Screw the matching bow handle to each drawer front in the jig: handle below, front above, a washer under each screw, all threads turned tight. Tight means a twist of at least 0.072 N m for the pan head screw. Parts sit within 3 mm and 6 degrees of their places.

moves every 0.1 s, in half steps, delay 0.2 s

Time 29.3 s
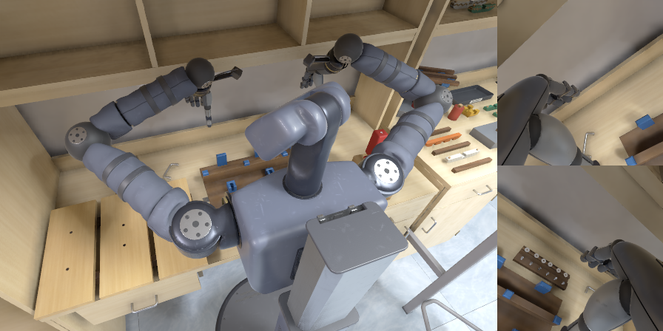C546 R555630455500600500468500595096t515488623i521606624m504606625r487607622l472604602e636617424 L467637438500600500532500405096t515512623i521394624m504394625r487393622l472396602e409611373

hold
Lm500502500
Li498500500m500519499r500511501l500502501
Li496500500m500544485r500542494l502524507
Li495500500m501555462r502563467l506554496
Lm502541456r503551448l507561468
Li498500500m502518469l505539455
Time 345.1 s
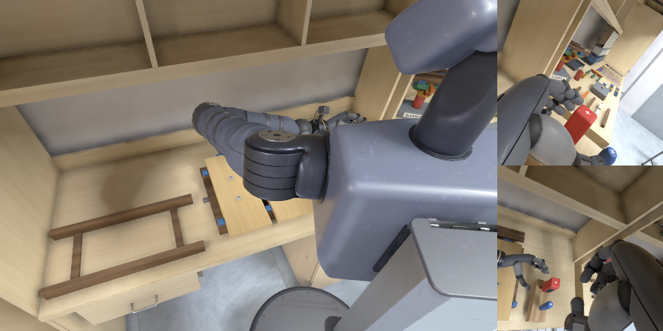C546 R596564399500600500509500600010t518529606i518565608m506543574r490540566l478539559e672531359 L599654435591528469464514408070t515496624i521411626m504411625r487410622l472408608e477618402

L528558531480484477500
L540542514487490486500
L544524500495494494500
L528512496
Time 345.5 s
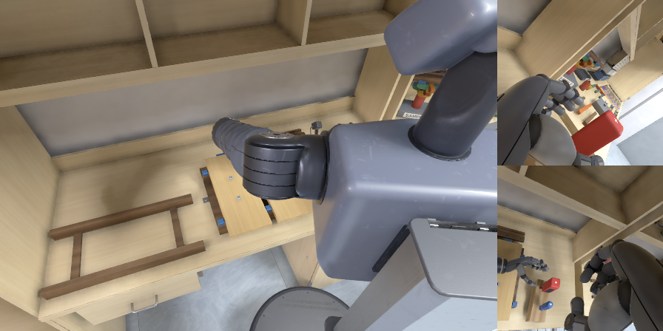C546 R596564399500600500509500600010t518529606i518565608m506543574r490540566l478539559e672531359 L604668443598503478478502402070t515496624i521411626m504411625r487410622l473408608e490630401

L509502498
L500500500
hold
L504500499
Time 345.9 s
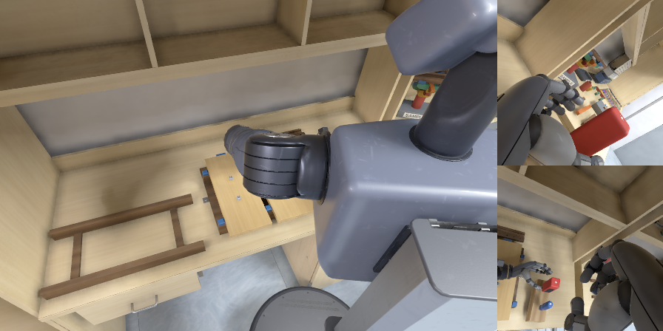C546 R596564399500600500509500600010t518529606i518565608m506543574r490540566l478539559e672531359 L610671443598500481481501402070t515496624i521411626m504411625r487410622l473408608e496634400

L522500496
L538500492498500499500
L543500489
L538500490e529506500
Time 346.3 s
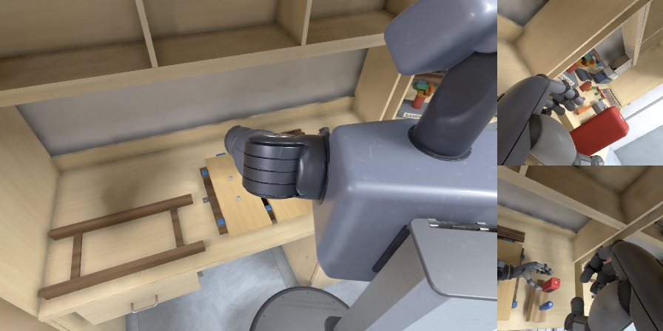C546 R596564399500600500509500600010t518529606i518565608m506543574r490540566l478539559e672531359 L611671443598500481481500402070t515496624i521411626m504411625r487410622l473408608e497635400

L533500493
L531500494
L531502492
L531500492
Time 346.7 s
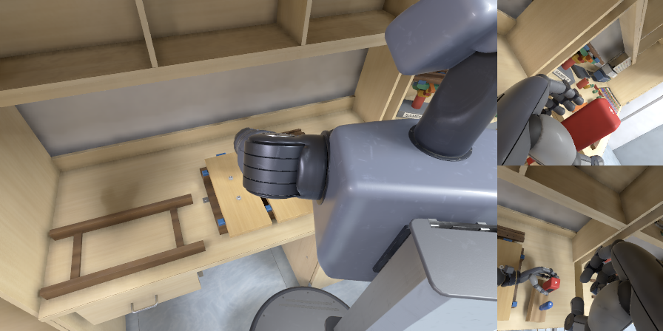C546 R596563399500600500509500600010t518529606i518565608m506543574r490540566l478539559e672531359 L620671442598500481481500402070t515496624i521411626m504411625r487410622l473408608e504637400

L533498493
L529500494
L518500497
hold
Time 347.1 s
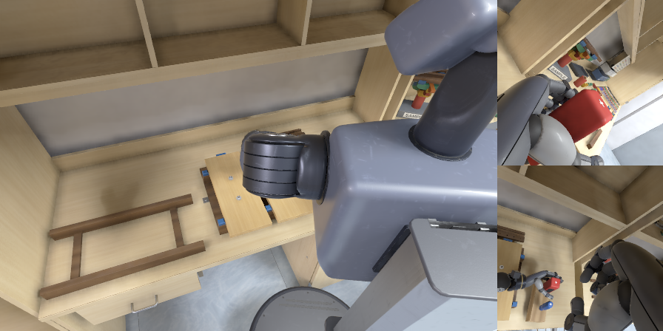C546 R596564399500600500509500600010t518529606i518565608m506543574r490540566l478539559e672531359 L627671440598500481481500402070t515496624i521411626m504411625r487410622l473408608e509639399

hold
Lt500494500i500504500m500505500r500505500l500505501
Lt500487500i500511500m500512500r500512500l500512501
Li500511500m500512500r500512500l500513500
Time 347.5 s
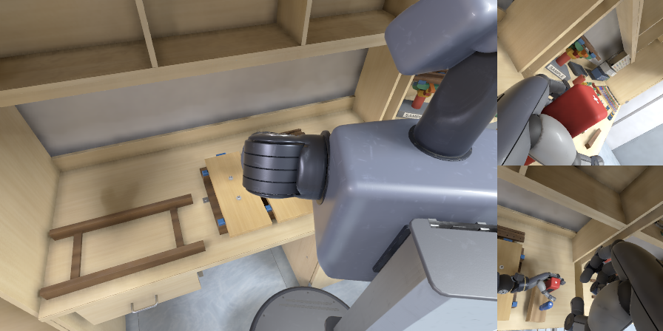C546 R596564399500600500509500600010t518529606i518565608m506543574r490540566l478539559e672531359 L629671440598500481481500402068t515495624i521411626m504412625r487411622l473410609e511639399

Lt500489500i500511500m500512500r500512500l500511500
Lt500490500i500512500m500512500r500512500l500510500
Lt499491500i500506500m500505500r500505500l500505500
Lt499498500i500506500m500505500r500505500l500500499
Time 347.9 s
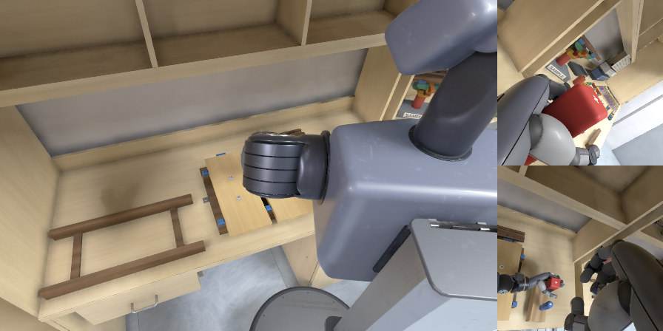C546 R596564399500600500509500600010t518529606i518565608m506543574r490540566l478539559e672531359 L629671440598500481481500402038t516480624i521426626m504428625r487427622l473425609e511639399

Li500503500l500498500
Lt501488497i500509498m500504499r500507500l500501500
Lt503473492i499515496m500508498r500501500
Lt503473491i499514495m500508497r500506500
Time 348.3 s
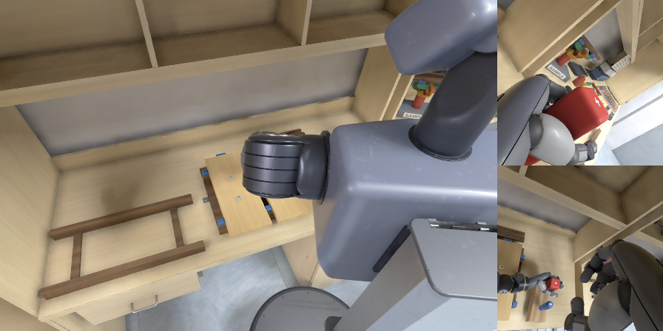C546 R596564399500600500509500600010t518529606i518565608m506543574r490540566l478539559e672531359 L629671440598500481481500402027t515476624i521433625m504433625r487432622l473426609e511639399

Lt503471486i499517493m500509496l500504500
Lt502478490l500505500
Lt502478490i500515495m500505499r500503500
Li500514496l501505500
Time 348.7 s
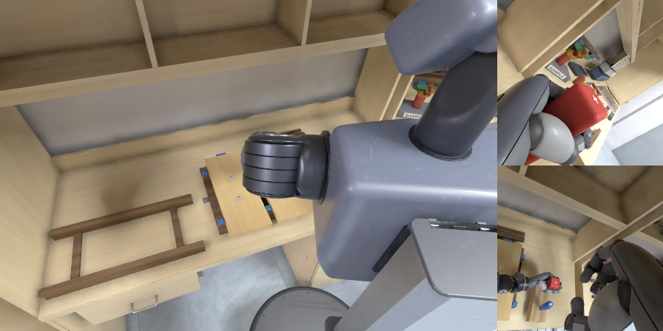C546 R596564399500600500509500600010t518529606i518565608m506543574r490540566l478539559e672531359 L629671440598500481481500402003t516460620i520442622m504442621r487438622l472427609e511639399

Lr500502500l501505500
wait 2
R498502499498500501500
R497508497495502503500
R495518494488506505500 Lr501506498
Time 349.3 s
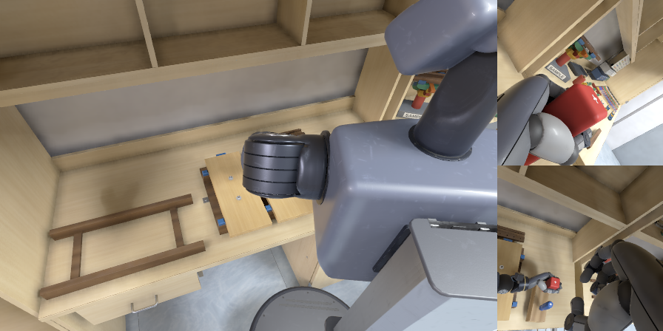C546 R596564399500600500509500600010t518529606i518565608m506543574r490540566l478539559e672531359 L629671440598500481481500402002t516461620i521441622m504446621r487440622l473427609e511639399

R492528491481508507500
R489534488476510510500 Lt501477490r500504498l501505500
R486542483472512511500e496508515 Lr500501500
R483548478465516513500e495508517
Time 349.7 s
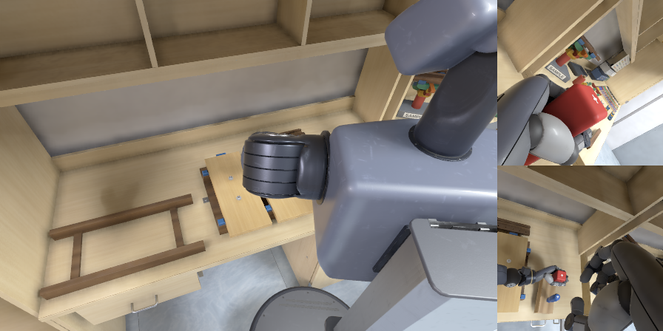C546 R595567398496600492512508599010t518529606i518565608m506543574r490540566l478539559e672532361 L629671440598500481481500402002t516461620i521442622m504446621r488443621l473427609e511639399

R481552474459522513500
R480552467452526513500
R478554462446530513500
R475552457442534512500
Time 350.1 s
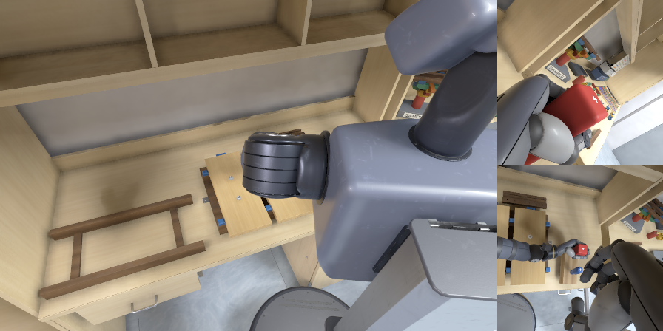C546 R591577392485594469522534592010t518529606i518565608m506543574r490540566l478539559e671534365 L629671440598500481481500402003t516461621i520442622m504446621r488442621l473428609e511639399

R472548452437538509500e492526535
R471540448430542505500
R468532447425546499500
R467526449421548494500
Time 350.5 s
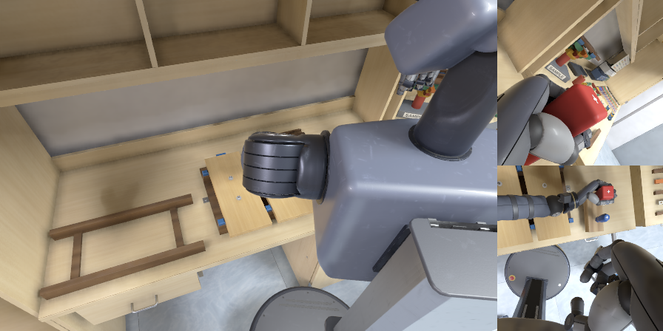C546 R584588381463568436539573556010t518529606i518565608m506543574r490540566l478539559e669541375 L629671440598500481481500402003t516461621i520442622m504446621r488442621l473428609e511639399

R464518452416550488500
R463508456412550481500
R463498464406548473500
R459492476402546465500 Lt501478490i500514496r500502499
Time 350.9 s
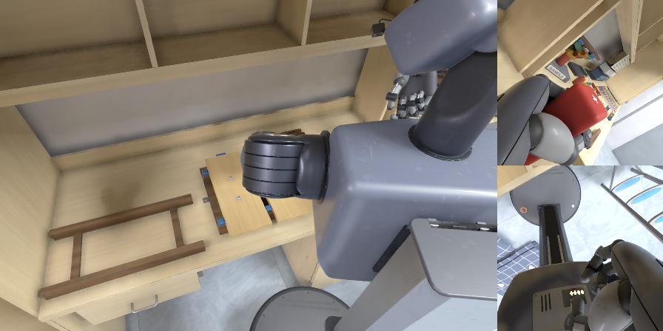C546 R577591370443534425552585499010t518529606i518565608m506543574r490540566l478539559e667548381 L629671440598500481481500402003t516461621i520442622m504446621r488442621l473428609e511639399

R458490488397542460500
R458490500394536455500
R458490515389530451500
R456494529386524448500
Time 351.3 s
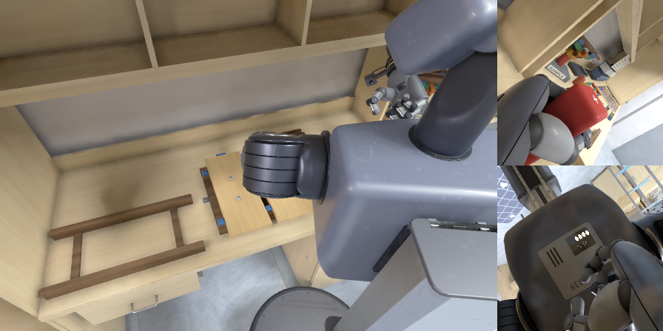C546 R567589365422500437556544430010t518529606i518565608m506543574r490540566l478539559e664559390 L629671440598500481481500402003t516461620i521441623m504446621r488442621l473428609e511639399

R457504542384518448500
R454522557378512446500
R452560573379512442500
R455600576391514443500e503610503
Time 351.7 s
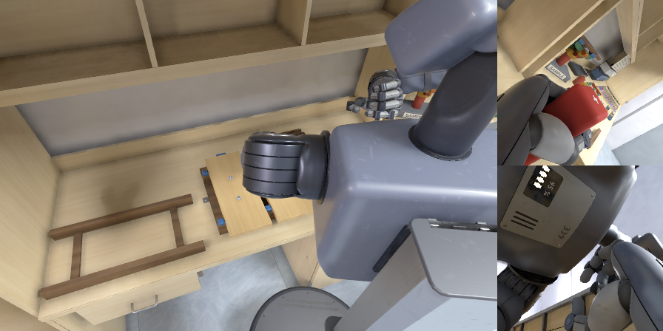C546 R556588373409490461539446425010t518529606i518565608m506543574r490540566l478539559e660579397 L629671440598500481481500402003t516462621i521441623m504446621r488442621l473428609e511639399

R470616568401514453500e516624488
R493602554403512470500e524620474
R509588542402510486500e527610464
R518586532401510496500e525604455
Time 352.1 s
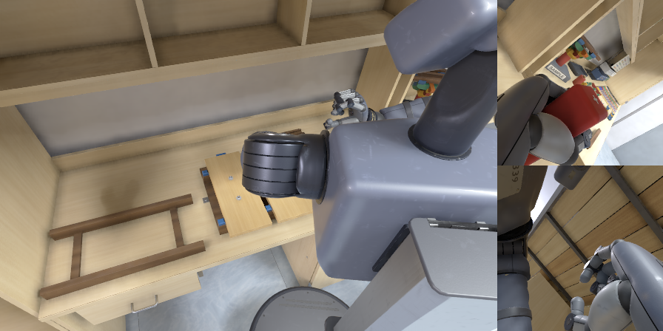C546 R548605387404499472507402480010t518529606i518565608m506543574r490540566l478539559e661596398 L629671440598500481481500402003t516462621i521441623m504446621r488443621l473428609e512639399

R521592527402508501500e526600447 Lt500478491r500502499
R524600519404508501500
R526606510408508502500
R526610497411508505500
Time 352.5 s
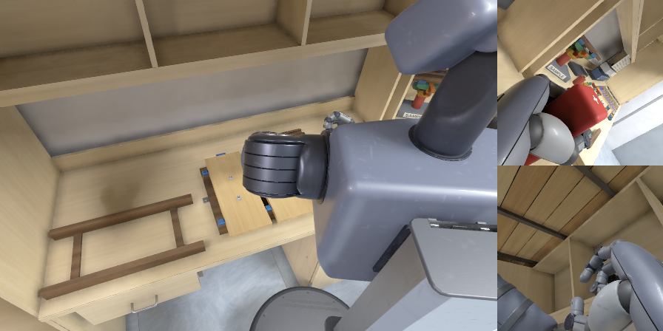C546 R551624396402487482502414550010t518529606i518565608m506543574r490540566l478539559e666619389 L629671440598500481481500402003t516462621i521441623m504446621r488443621l473428609e511639399

R526612489415508506500
R525610478421508506500
R526608468425508507500e516552432
R526602462429510507500
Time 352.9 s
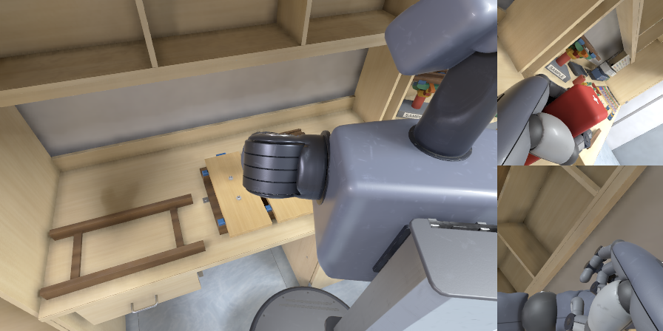C546 R558650396403477502509471595010t518529606i518565608m506543574r490540566l478539559e670637373 L629671440598500481481500402003t516462621i521441623m504446621r488443620l473428609e511639399

R525596455434510506500
R523588450440510507500
R521580450444510507500
R521570450451508504500
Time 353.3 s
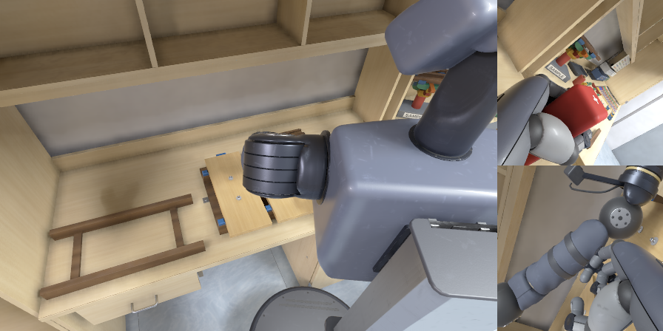C546 R563671388405477521516522596010t518529606i518565608m506543574r490540566l478539559e673646359 L629671440598500481481500402003t516462621i521441623m504446621r488443620l473428609e511639399

R518560451457508504500
R515552454463508504500
R512542460470506502500
R509532467477504502500
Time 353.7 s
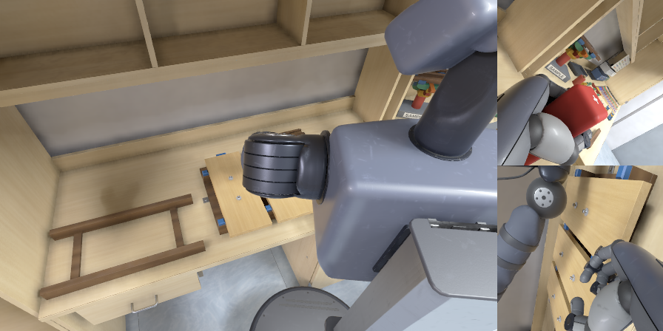C546 R567685379407482533520551584010t518529606i518565608m506543574r490540566l478539559e674648352 L629671440598500481481500402003t516462621i521441623m504446621r488443620l473428609e511639399

R507522475483504501500
R505514483489504501500 Lt500479491i499514495r500502499l502505499
R502506492494502500500
hold
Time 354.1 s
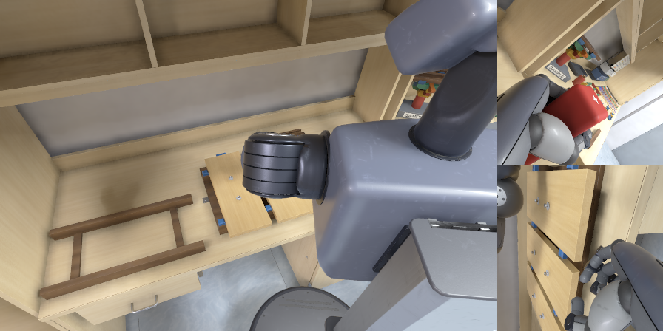C546 R569692373409487539522566572010t518529606i518565608m506543574r490540566l478539559e675650347 L629671440598500481481500402003t516462621i521441623m504446621r488443620l473428609e511639399

hold
R500500500
hold
L498488499
